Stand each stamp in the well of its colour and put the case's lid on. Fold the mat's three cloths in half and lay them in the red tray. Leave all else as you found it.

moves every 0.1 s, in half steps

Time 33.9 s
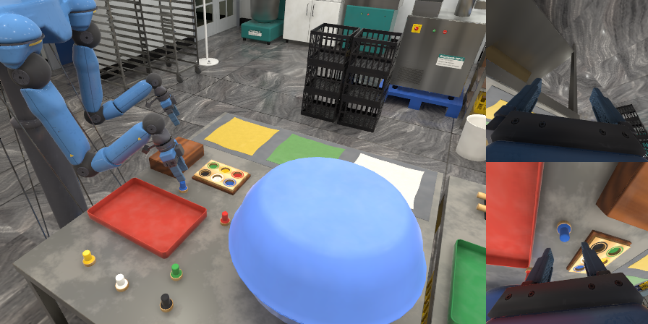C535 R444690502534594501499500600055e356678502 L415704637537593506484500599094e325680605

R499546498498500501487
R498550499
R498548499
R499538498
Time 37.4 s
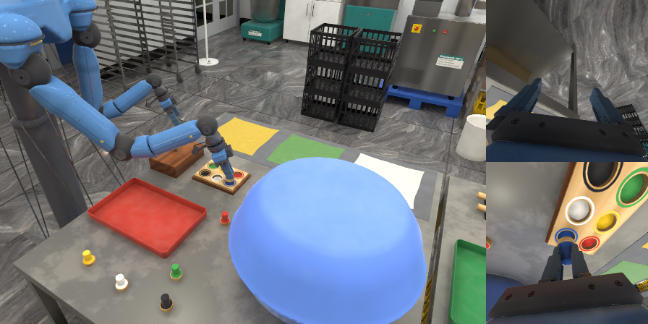C535 R488695508533594502496500600020e392661504 L415704637537593506484500599094e325680605

R509522502
R500516500
hold
hold
hold
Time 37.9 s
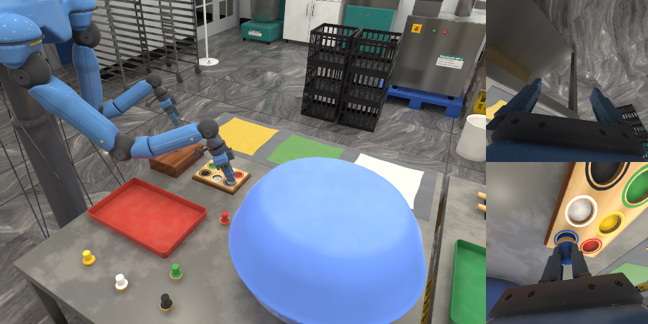C535 R489698508534594501496500600020e392661504 L415704637537593506484500599094e325680605

R496502501
R494504502
R494502502
hold
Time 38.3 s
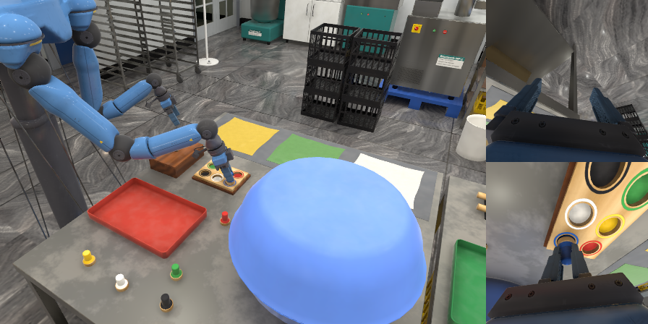C535 R489698508534594501496500600020e391662504 L415704637537593506484500599094e325680605

hold
hold
R500502500
R500506500
R500510500
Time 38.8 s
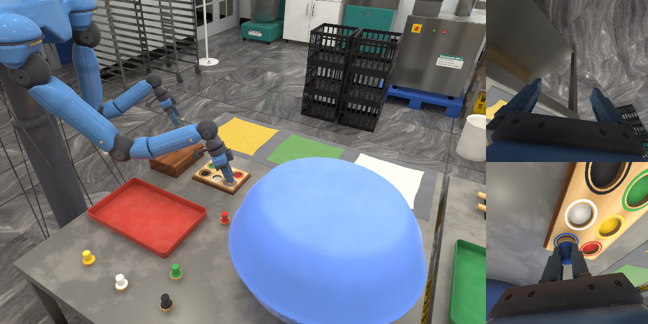C535 R489699508534594501496500600020e391662504 L415704637537593506484500599094e325680605

R500512500
R500508500
R500506500
R500504500
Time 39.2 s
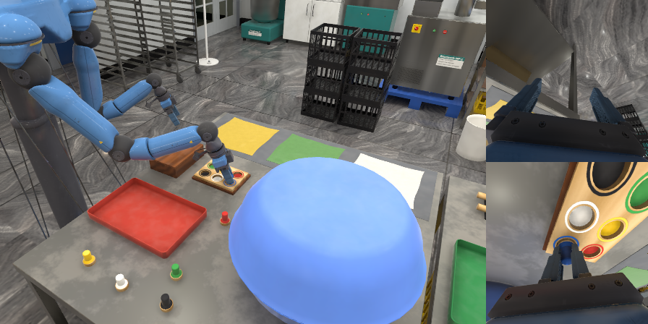C535 R489701508534594501496500600020e390662504 L415704637537593506484500599094e325680605

hold
hold
R500502500500500500516
hold
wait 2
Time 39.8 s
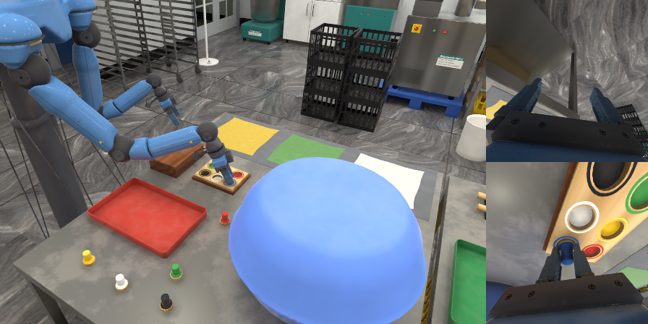C535 R489701508534594501496500600033e390662504 L415704637537593506484500599094e325680605

hold
hold
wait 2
R500482500
R499464498
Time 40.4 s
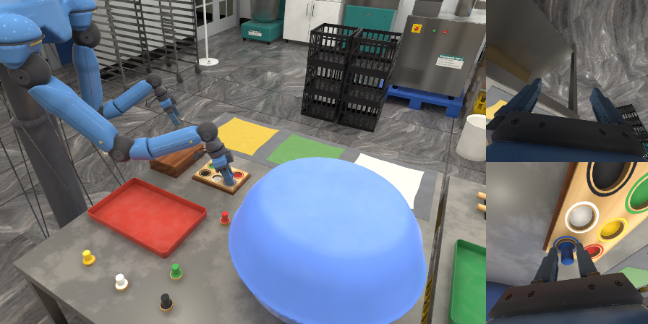C535 R489701508534594501496500600036e391662504 L415704637537593506484500599094e325680605

R501448496
R498444486
R497456461500508500500
R498476434500516500503
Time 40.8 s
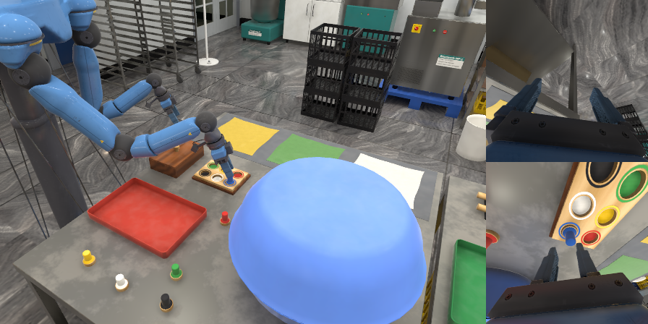C535 R488690506534594501496500600036e393660503 L415704637537593506484500599094e325680605

R497490416500520500500
R497498407500520500504
R496500405500520500500
R497500407500520500500
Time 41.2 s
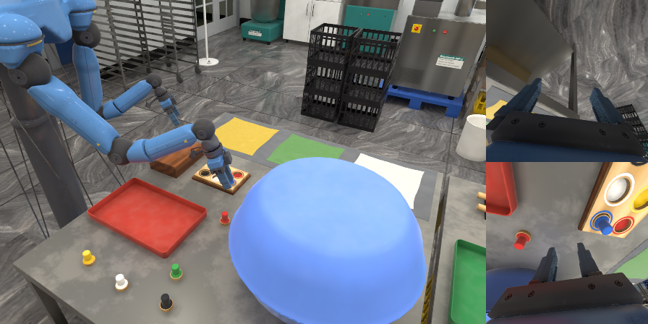C535 R488688487534594496511500599040e393660495 L415704637537593506484500599094e325680605

R495500410500520500500
R496502414498518501500
R497506424498512501500
R497512438500508500500
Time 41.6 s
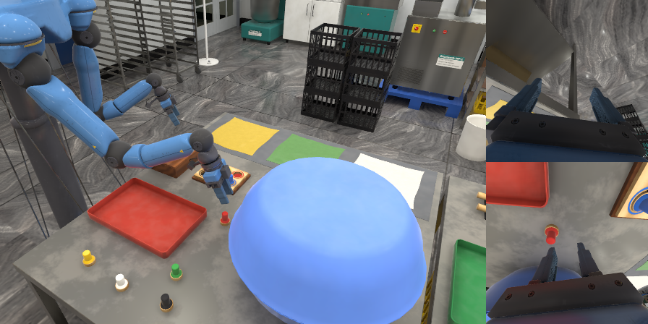C535 R487688468533594491525500597040e394658488 L415704637537593506484500599094e325680605

R498512455
R498510471
R498506486
hold
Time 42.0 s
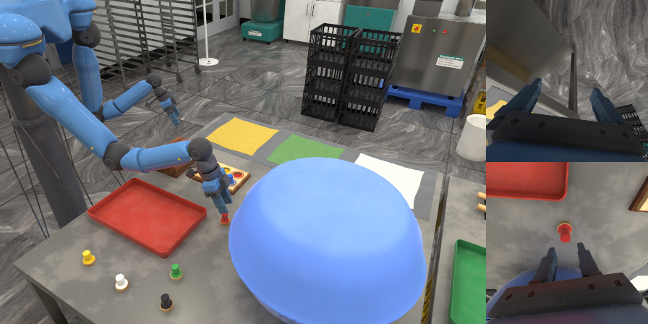C535 R487691458533594491527500596040e393658485 L415704637537593506484500599094e325680605

hold
hold
R500522500
R500546500500500500497
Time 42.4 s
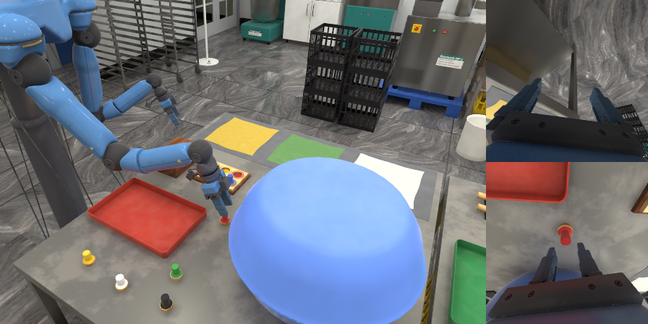C535 R487695458533594491527500596040e393658485 L415704637537593506484500599094e325680605

R498554501
R498548501
R500530500
hold
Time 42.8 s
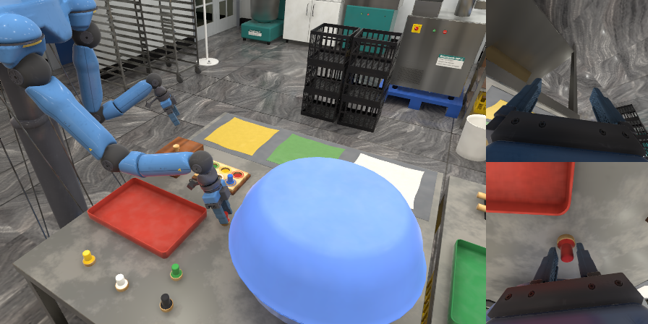C535 R487703458533594491527500596037e391660486 L415704637537593506484500599094e325680605

hold
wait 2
R498500501
hold
hold
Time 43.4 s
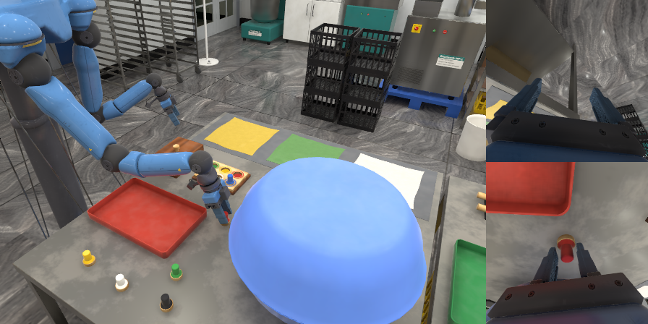C535 R486703459533594491527500596037e391660486 L415704637537593506484500599094e325680605

hold
R500498500500500500463
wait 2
R500500500
hold
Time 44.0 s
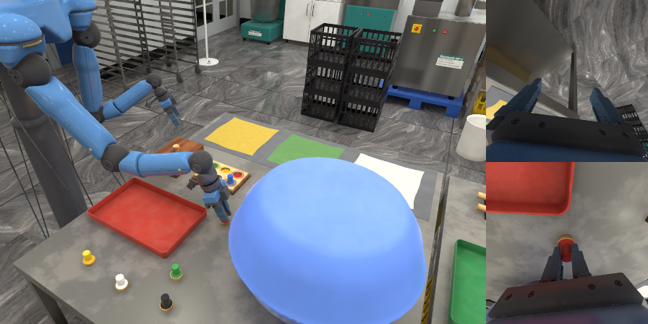C535 R486703459533594491527500596020e391660486 L415704637537593506484500599094e325680605

hold
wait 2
R500482500
R500462500
R500444500
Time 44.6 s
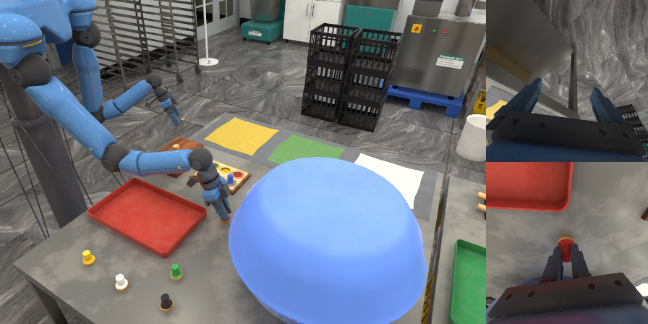C535 R487699458533594491527500596020e392659486 L415704637537593506484500599094e325680605

R501432504
R503432518500496500500
R505444534500494500500
R509470560500490500500
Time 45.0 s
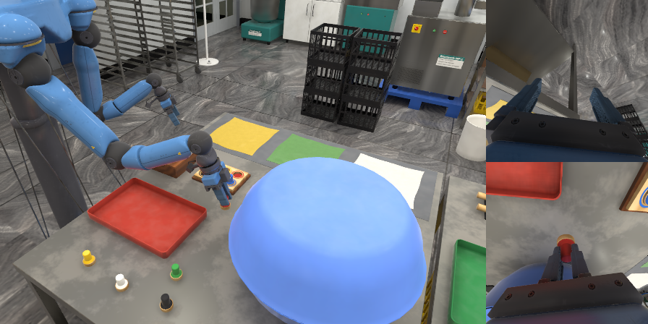C535 R487685462533594491525500597020e395657486 L415704637537593506484500599094e325680605

R515490581500484500500
R516498593500482500500
R516500593500484500500
R514500592500484500500
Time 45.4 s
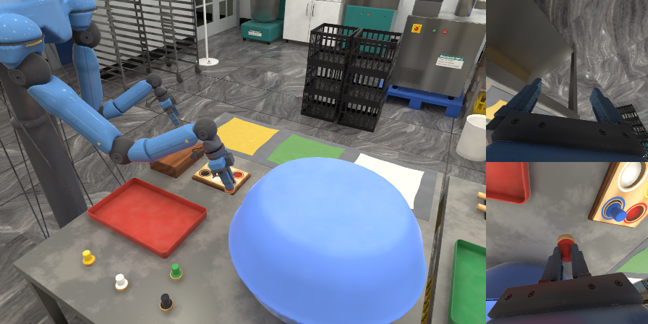C535 R490684479534594495514500599020e396657494 L415704637537593506484500599094e325680605

R514500592500482500500
R514500592500482500500
R515498591500484500500
R515498591502484499500
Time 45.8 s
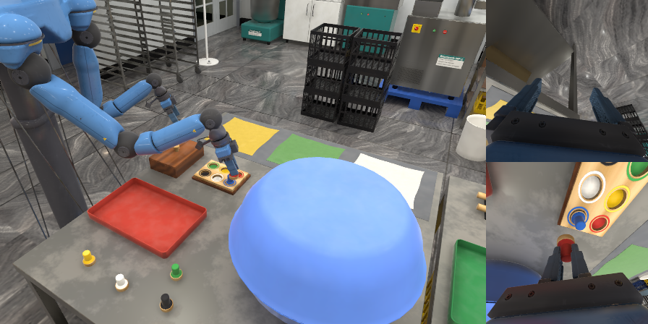C535 R494684502534594499500501600020e398655502 L415704637537593506484500599094e325680605

R513502590502484499500
R512510578500484500500
R509522562500488500500
R506538536500494500500
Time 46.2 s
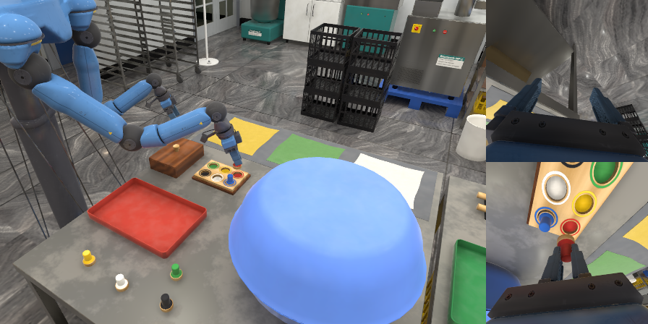C535 R496687520534594503489501599020e400653509 L415704637537593506484500599094e325680605

R502548514
R499544502
R498532499
R499516498
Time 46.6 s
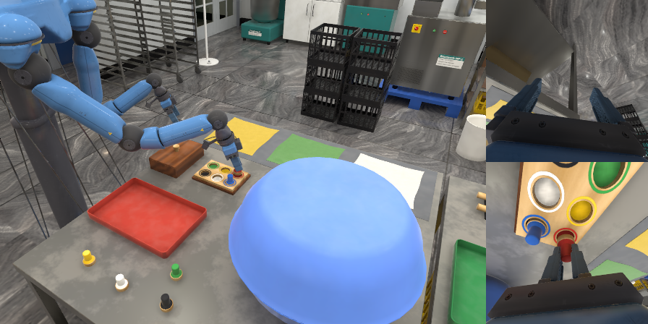C535 R497696522534594503488501599020e399654510 L415704637537593506484500599094e325680605

hold
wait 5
R500498500
hold
hold
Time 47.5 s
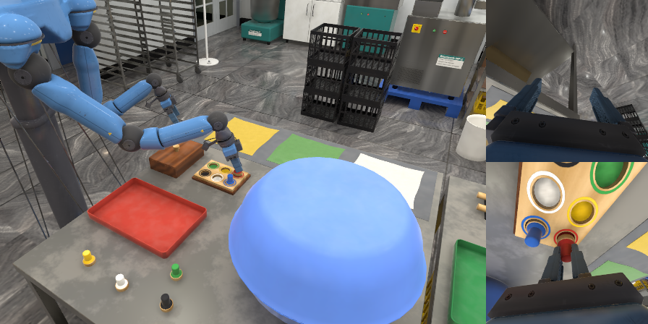C535 R497697521534594503488501599020e399654510 L415704637537593506484500599094e325680605

hold
R500502500
R500504500
R498508501
R498512501
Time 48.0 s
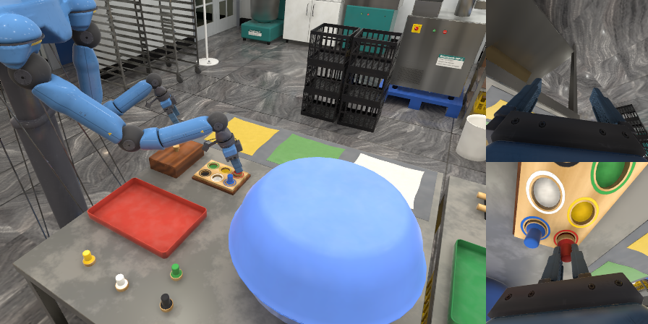C535 R497698521534594503488501599020e398655510 L415704637537593506484500599094e325680605

R500512500
R500512500
hold
hold
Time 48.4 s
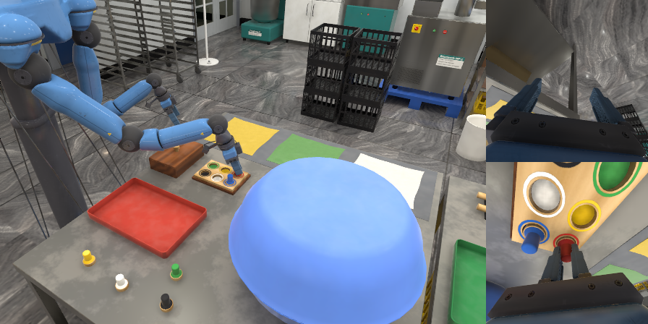C535 R497700521534594504488501599020e398655510 L415704637537593506484500599094e325680605

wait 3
R500502500
hold
hold
R500502500500498500516
hold
hold
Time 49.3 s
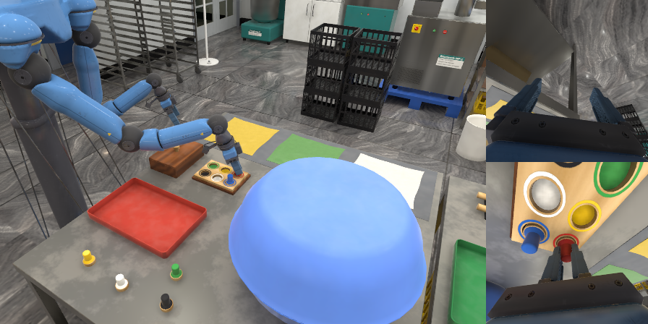C535 R497700522534594504487501599020e398655510 L415704637537593506484500599094e325680605

hold
hold
hold
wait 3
R500480500
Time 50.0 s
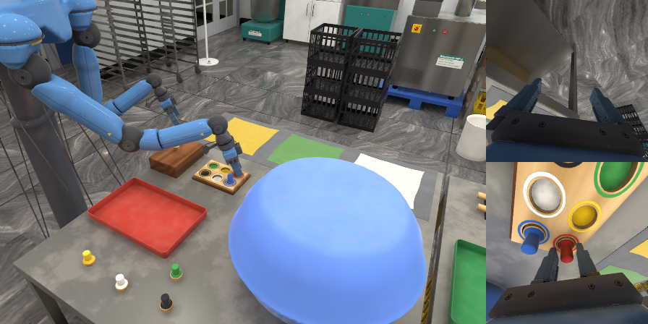C535 R497700522534594504487501599036e398655510 L415704637537593506484500599094e325680605

R498462499
R494448493500502500500
R485446485500504500500
R467462464500510500500
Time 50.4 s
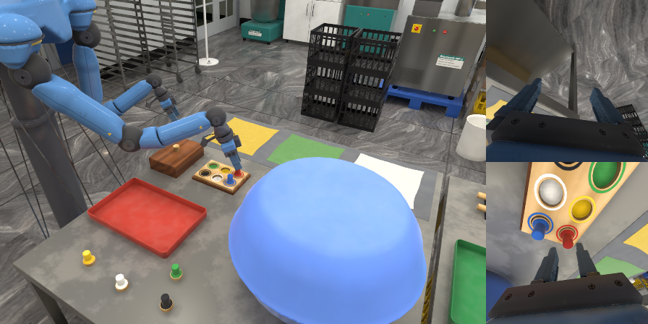C535 R495690520534594503489501599036e398655509 L415704637537593506484500599094e325680605

R448484442500514500500
R436498429500518500500
R433502425501518502500
R433504425501518502500
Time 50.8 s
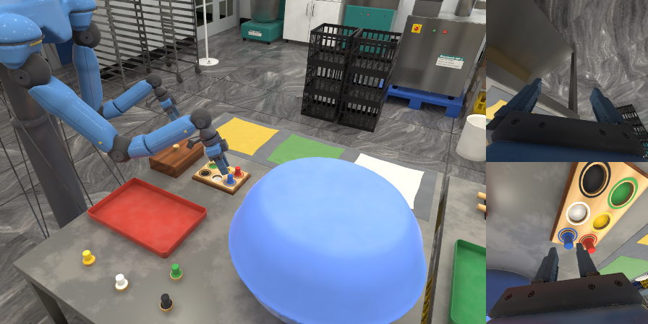C535 R482688506534594500501500600036e388664503 L415704637537593506484500599094e325680605

R433504425500518500500
R431502426500518500500
R431502426498520501500
R433502425498520501500
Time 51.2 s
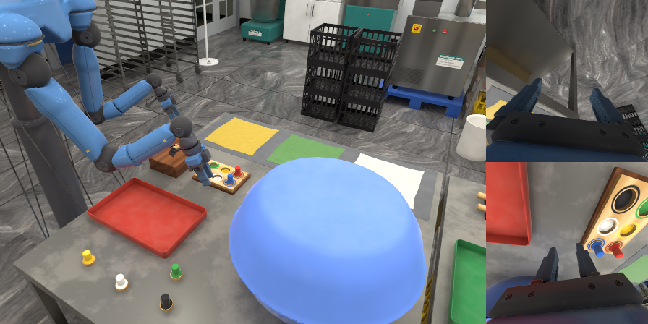C535 R469688491534594496513500599036e377671498 L415704637537593506484500599094e325680605

R434504427501518502500
R434502427501518502500
R434502427500518500500
R433502425498518501500
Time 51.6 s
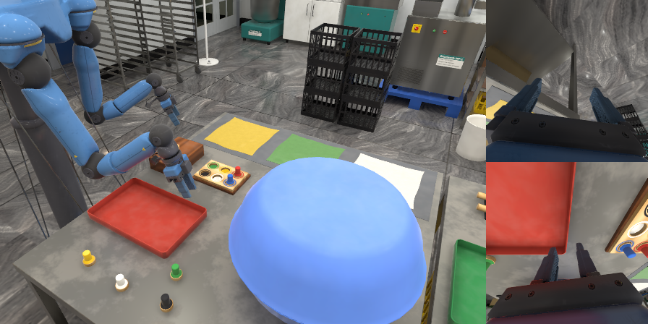C535 R452689473533594490529500596036e366675494 L415704637537593506484500599094e325680605

R433502425499518502500
R434502427500518500500
R434502427500520500500
R432502428498522501500
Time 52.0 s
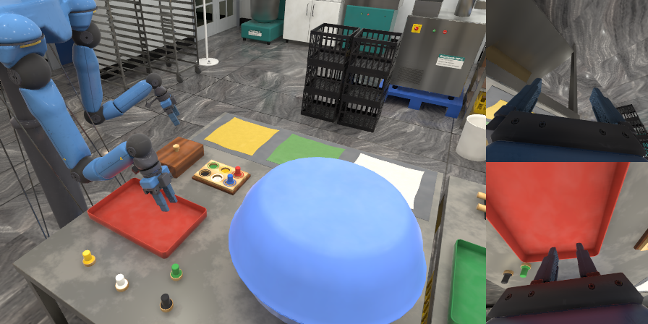C535 R439690458532594486540500591036e357677492 L415704637537593506484500599094e325680605

R428502431498522501500
R422502439501528502500
R419502442501534502503
R417504442498536501500
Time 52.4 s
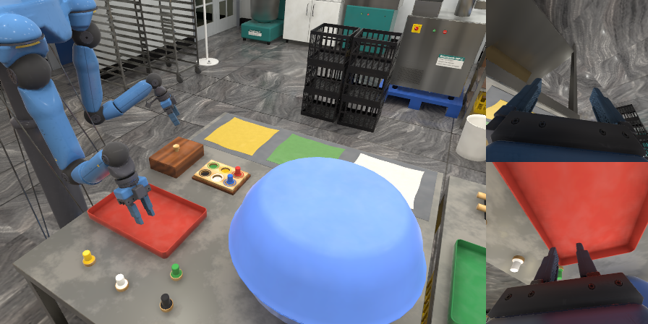C535 R423690444528594481558500582036e350679492 L415704637537593506484500599094e325680605

R416504445498534501505
R416502445500534500500
R418502444500536500500
R420504444499534502500
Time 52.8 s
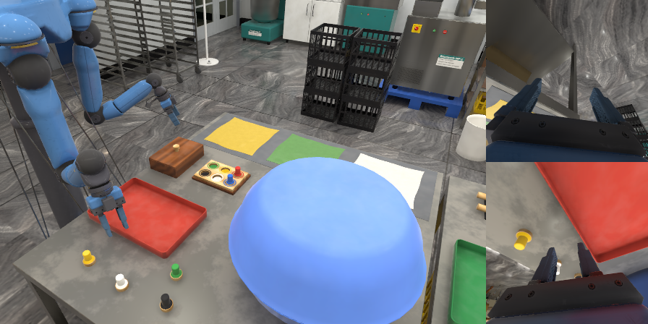C535 R401691429521594473580499560041e343680493 L415704637537593506484500599094e325680605

R423504447499528502500
R434504450500516500500
R448504456500506500500
R464504467
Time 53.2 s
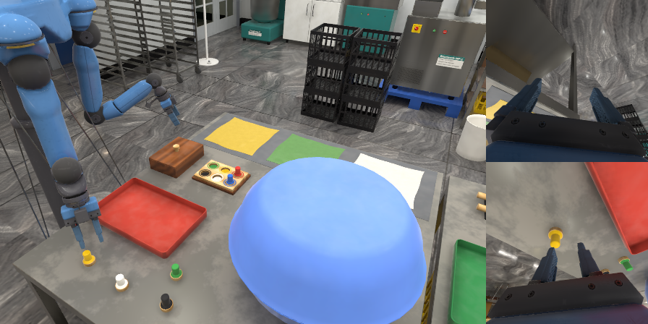C535 R387692419517594471587500549041e341680493 L415704637537593506484500599094e325680605

R476502475
R488500487
hold
hold
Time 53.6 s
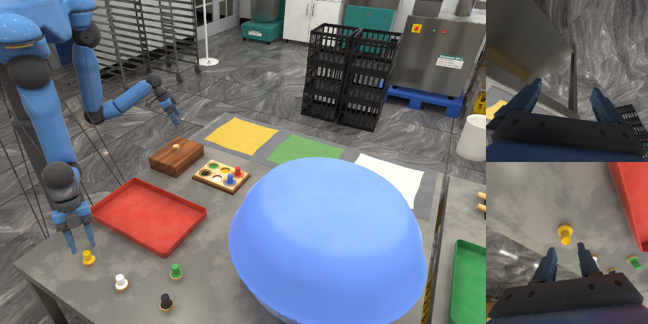C535 R383692415517594470587500549041e341680492 L415704637537593506484500599094e325680605

hold
hold
R500522500
R499542498500500500497
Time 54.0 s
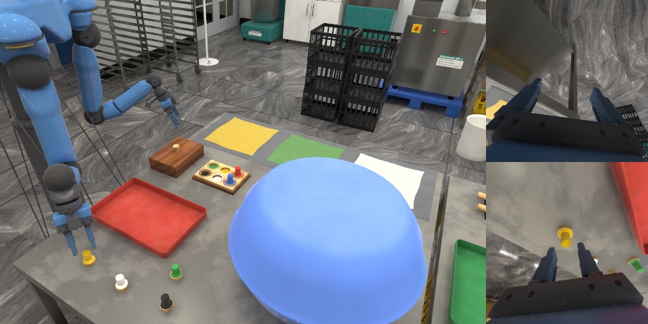C535 R383694415517594470587500549041e340680493 L415704637537593506484500599094e325680605

R499548498
R499546498
R500528500
R500508500
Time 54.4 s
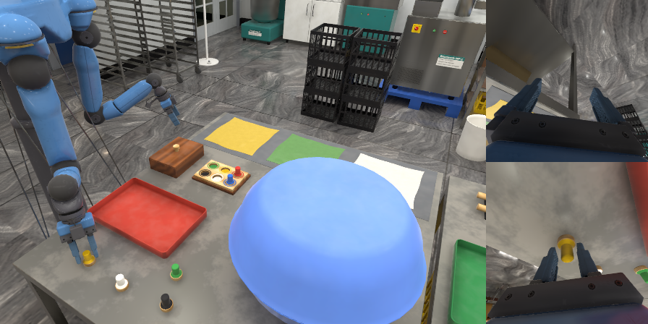C535 R383703415517594470587500549038e338680496 L415704637537593506484500599094e325680605

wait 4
R500498500500500500462
hold
R500500500
hold
hold
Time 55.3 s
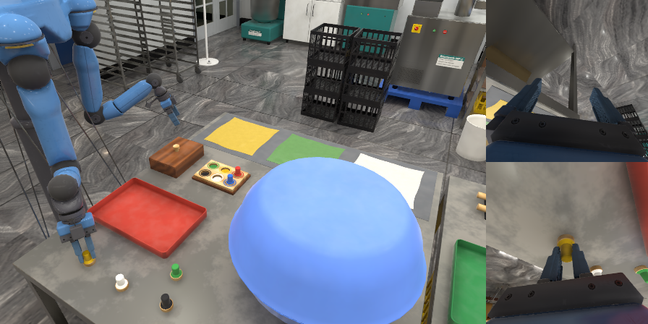C535 R383703415517594470587500549021e338680496 L415704637537593506484500599094e325680605

hold
hold
hold
R500482500
R500460500
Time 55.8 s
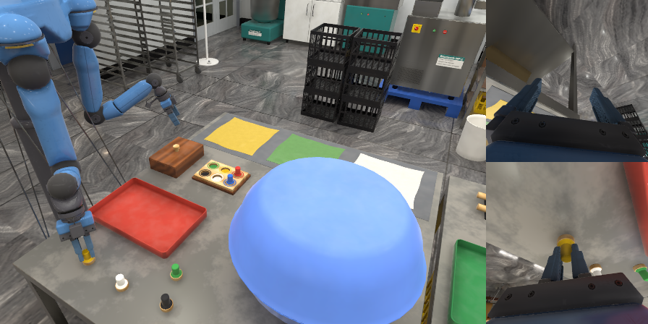C535 R383701415517594470587500549020e339680496 L415704637537593506484500599094e325680605

R502444501
R510438507500498500500
R534452524500490500500
R557472540500480500500
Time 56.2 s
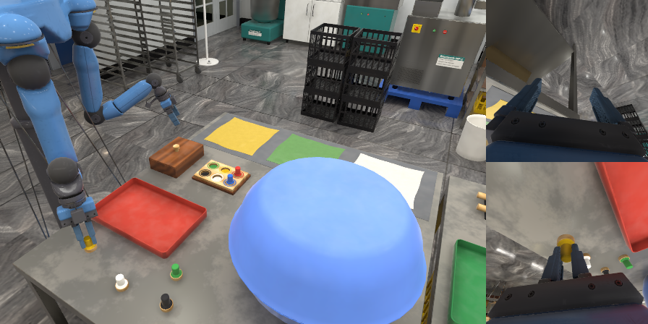C535 R387690417518594470586500552020e342680491 L415704637537593506484500599094e325680605

R570488551500474500500
R578496555500472500500
R581498558500472500500
R581500558502472499500
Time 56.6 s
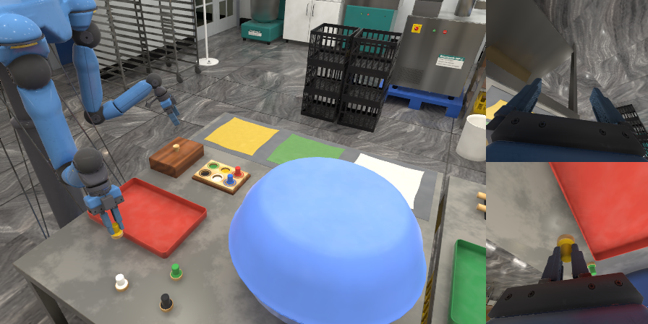C535 R406688431523594475571501570020e345680491 L415704637537593506484500599094e325680605

R578500557502472499500
R578500557502472499500
R581498558499472498500
R579498559499474498500
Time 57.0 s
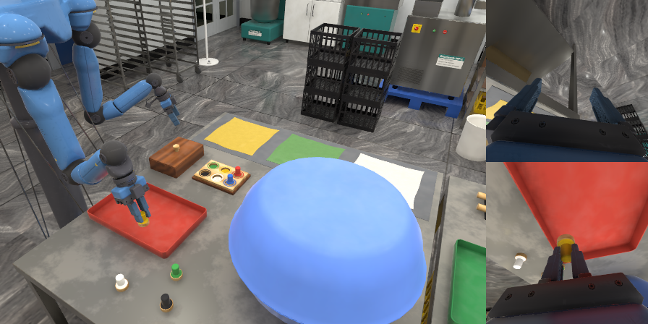C535 R424688444528594480555501584020e351679491 L415704637537593506484500599094e325680605

R572498565502476499500
R566500571502476499500
R559500577499478498500
R554500580500480500500
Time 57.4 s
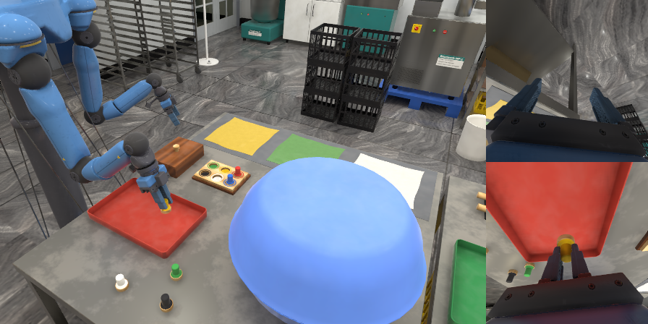C535 R438688460531594486540501592020e357677492 L415704637537593506484500599094e325680605

R554498580502480499500
R554500580502478499500
R554500580500478500500
R554500582499480498500
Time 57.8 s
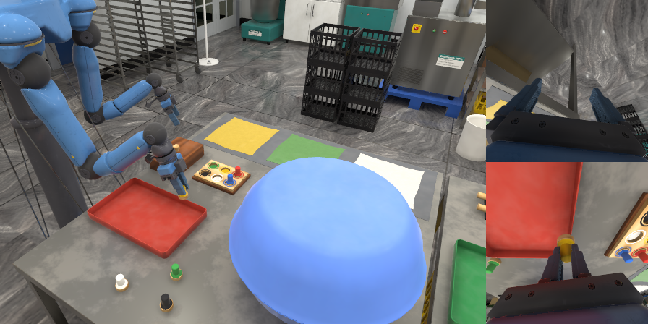C535 R450688478533594491524501597020e364676496 L415704637537593506484500599094e325680605

R553500583502480499500
R554498582502480499500
R554498580502480499500
R552500581500480500500
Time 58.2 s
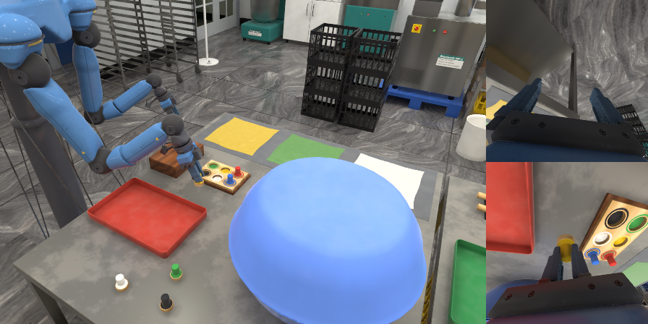C535 R462689496533594496509500600020e372673500 L415704637537593506484500599094e325680605

R552500581499480498500
R554500580501480498500
R554498580502480499500
R552498581500480500500
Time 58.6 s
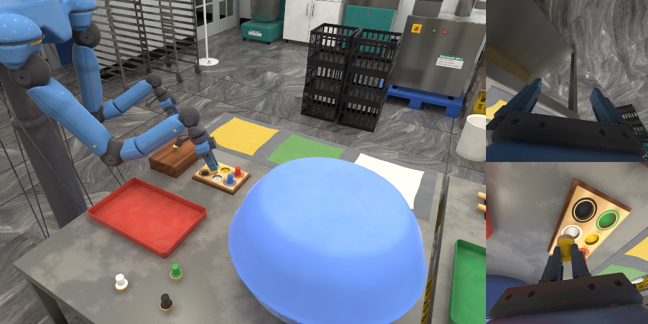C535 R474689515534594502494500600020e381668506 L415704637537593506484500599094e325680605

R551502579500480500500
R547506572502480499500
R533518551502486499500
R518530526499494498500
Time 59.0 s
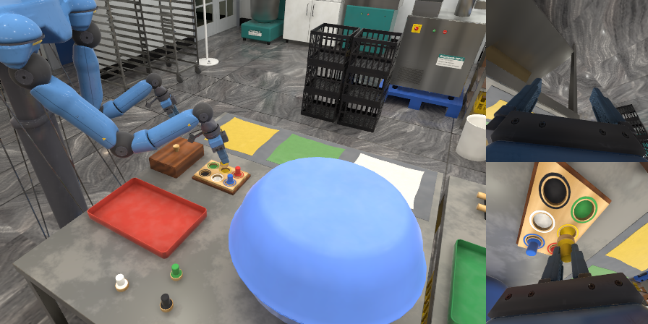C535 R483692528533594506482500598020e389662511 L415704638537593506484500599094e325680605

R507534510
R501530502
R498516499
hold
